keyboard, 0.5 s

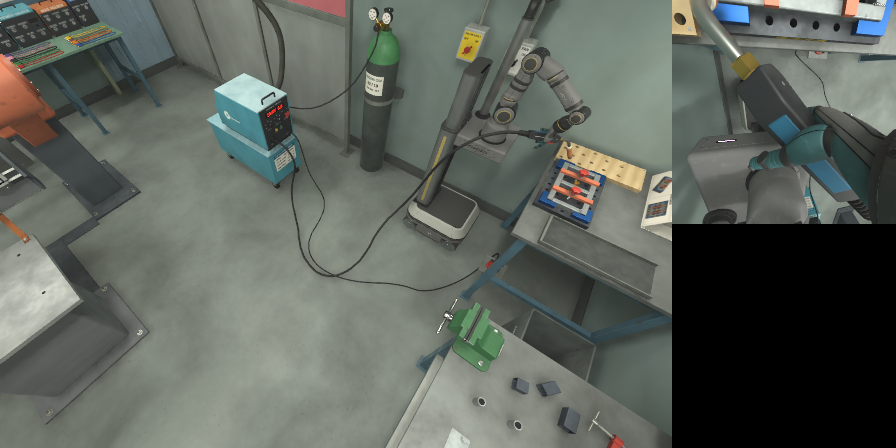R 1031 961 1201, -17 50 85, -16 83 -53, 49, tips 28 9 107, 19 105 95, 4 37 79. Base. Camera 1325, -1 83 56, 100 2 0

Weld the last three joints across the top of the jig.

> d3 f5 s3 x15
